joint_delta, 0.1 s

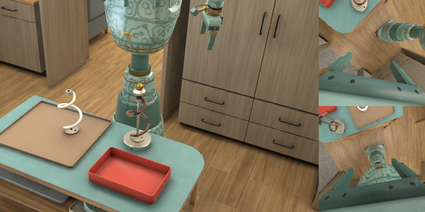R joints 123 10 -90 108 -91 103 -115, 284 24 518, 0 0 -100, 0 -100 0, 110. L joints 21 114 -22 111 152 -104 -9, 282 476 453, -10 -14 -99, -77 -62 16, 110. Torso joints 511. Base. Camera 1754 1017 1108, -75 -38 -54, -48 87 6

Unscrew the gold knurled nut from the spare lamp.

R500500500500500501499500 L542408469517470441295500 B500500500
